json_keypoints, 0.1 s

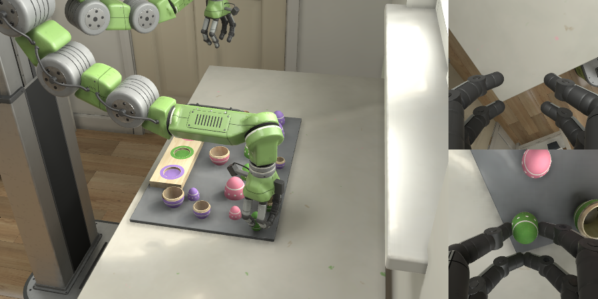R 631 -256 47, 0 0 -100, 31 95 1, 23, tips 18 -17 146, 18 22 146, -18 5 142, -18 -5 142. L 341 514 156, 1 0 -100, -49 -87 0, 43, tips 18 30 147, 18 -29 146, -18 -29 146, -18 29 146. Base. Camera 800 -1234 946, -21 79 -57, 97 23 -3
{"right": {"points": [630.4, -256.1, 166.8, 624.3, -276.0, 46.7, 637.5, -235.3, 46.9], "thumb": [18.4, -17.0, 146.4], "index": [18.4, 21.8, 146.2], "middle": [-18.4, 5.0, 141.8], "ring": [-18.4, -5.0, 141.8]}, "left": {"points": [340.1, 513.7, 275.7, 325.3, 485.9, 155.6, 356.3, 541.2, 155.8], "thumb": [18.4, 30.0, 146.7], "index": [18.4, -29.4, 146.5], "middle": [-18.4, -29.4, 146.5], "ring": [-18.4, 29.4, 146.5]}, "base": [0.0, 0.0, 0.000]}

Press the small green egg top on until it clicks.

{"right": {"points": [630.9, -254.7, 177.0, 627.1, -267.8, 56.9, 635.4, -240.8, 57.0], "thumb": [18.4, 3.6, 137.4], "index": [18.4, -8.7, 133.7], "middle": [-18.4, -8.5, 134.8], "ring": [-18.4, 8.5, 134.8]}, "left": {"points": [341.3, 513.2, 275.8, 326.3, 485.2, 155.7, 357.6, 541.0, 155.8], "thumb": [18.4, 30.2, 146.8], "index": [18.4, -29.8, 146.5], "middle": [-18.4, -29.8, 146.5], "ring": [-18.4, 29.8, 146.5]}, "base": [0.2, -0.1, 0.000]}
